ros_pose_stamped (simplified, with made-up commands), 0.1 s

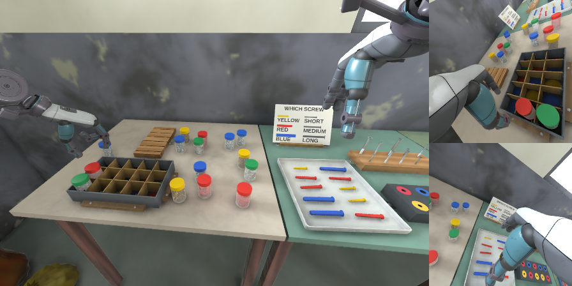R 669 -116 306, 0 0 -100, 100 0 0, 119, tips 21 -14 152, 30 130 154, 6 130 155. L 583 590 114, -1 0 -100, -86 52 1, 39, tips 21 -17 153, 22 -99 155, 9 -54 92. Camera 260 28 456, 79 27 -55, 32 -95 0
right_pose: {position: {x: 0.6690, y: -0.1161, z: 0.3061}, orientation: {x: 0.707, y: 0.707, z: 0.000, w: 0.000}}
right_gripper: {position: 0.1190}
right_thumb: {thumb_x: 0.0213, thumb_y: -0.0136, thumb_z: 0.1519}
right_index: {index_x: 0.0299, index_y: 0.1296, index_z: 0.1536}
right_middle: {middle_x: 0.0058, middle_y: 0.1302, middle_z: 0.1545}
left_pose: {position: {x: 0.5827, y: 0.5903, z: 0.1136}, orientation: {x: 0.491, y: -0.871, z: -0.003, w: 0.005}}
left_gripper: {position: 0.0386}
left_thumb: {thumb_x: 0.0212, thumb_y: -0.0173, thumb_z: 0.1532}
left_index: {index_x: 0.0215, index_y: -0.0987, index_z: 0.1548}
left_middle: {middle_x: 0.0088, middle_y: -0.0540, middle_z: 0.0920}

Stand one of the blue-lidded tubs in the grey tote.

right_pose: {position: {x: 0.6697, y: -0.1158, z: 0.3057}, orientation: {x: 0.707, y: 0.707, z: 0.000, w: 0.000}}
right_thumb: {thumb_x: 0.0212, thumb_y: -0.0135, thumb_z: 0.1519}
left_pose: {position: {x: 0.6292, y: 0.6220, z: 0.1086}, orientation: {x: 0.492, y: -0.871, z: -0.003, w: 0.003}}
left_gripper: {position: 0.0391}
left_thumb: {thumb_x: 0.0212, thumb_y: -0.0175, thumb_z: 0.1532}
left_index: {index_x: 0.0215, index_y: -0.0989, index_z: 0.1548}
left_middle: {middle_x: 0.0088, middle_y: -0.0541, middle_z: 0.0922}
